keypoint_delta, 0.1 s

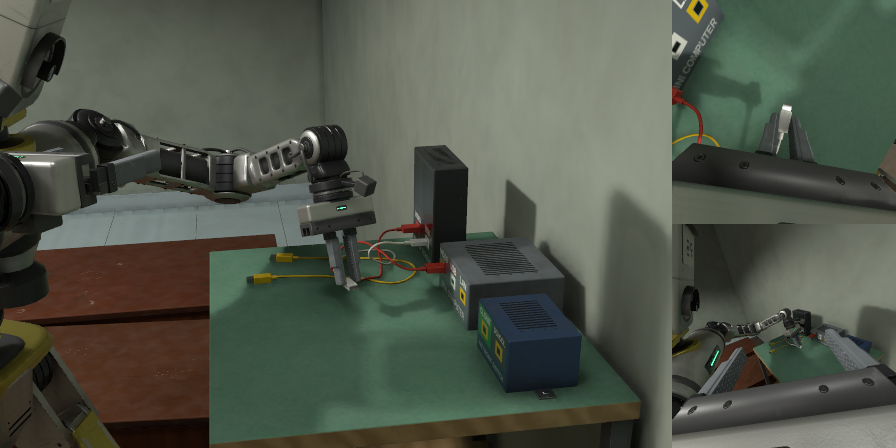R -241 231 813, 42 7 90, 90 -8 -42, 110. L 7 541 1216, 16 93 -33, -90 0 -44, 15. Base. Camera 1462, -1 35 94, 100 2 0

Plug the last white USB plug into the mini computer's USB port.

R500500500 L510493492536500515504500511 B500500500
